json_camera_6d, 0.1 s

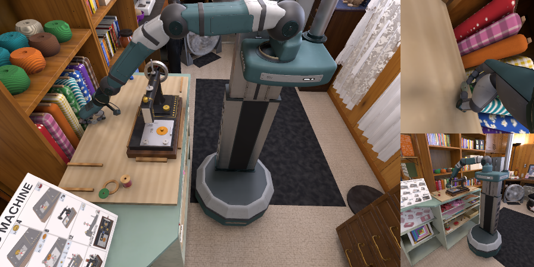R -478 -53 992, -18 40 90, -90 31 -32, 14, tips 17 24 106, 18 62 107, 6 44 74. Base. Camera 1606, 2 -66 -75
{"arm": {"position": [-0.478, -0.053, 0.992], "rotation": [0.400, 0.866, -0.299, -0.898, 0.305, -0.318], "gripper": 0.014, "thumb": [0.017, 0.024, 0.106], "index": [0.018, 0.062, 0.107], "middle": [0.006, 0.044, 0.074]}, "base": [0.000, 0.000, 0.000]}

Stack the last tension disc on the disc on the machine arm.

{"arm": {"position": [-0.477, -0.051, 0.996], "rotation": [0.402, 0.865, -0.299, -0.898, 0.309, -0.314], "gripper": 0.013, "thumb": [0.017, 0.024, 0.106], "index": [0.018, 0.060, 0.107], "middle": [0.006, 0.044, 0.074]}, "base": [0.000, 0.000, 0.000]}
